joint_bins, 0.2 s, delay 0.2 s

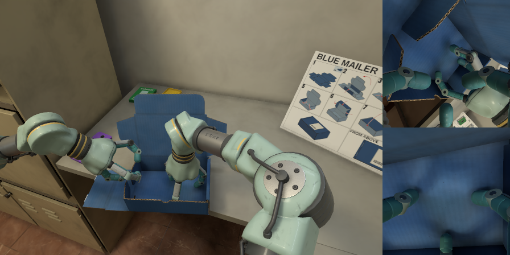R joints 115 14 -116 87 -85 80 -25, 523 -25 20, 3 11 -99, -42 -90 -11, 75, tips 0 -47 146, 38 22 146, -41 23 147. L joints 86 46 -62 123 -118 86 51, 475 87 110, 36 -57 -74, 92 9 38, 42, tips 0 29 133, 25 -14 133, -25 -14 133. Torso joints 132. Base. Camera 136 -226 615, 71 29 -64, 34 -94 -5

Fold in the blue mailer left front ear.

128 128 128 128 128 128 128 161 128 128 128 128 128 128 128 128 128 129 134 133 132 127 146 179 70 128 128 128 129 127 129 127 127 129 128 128 128 128
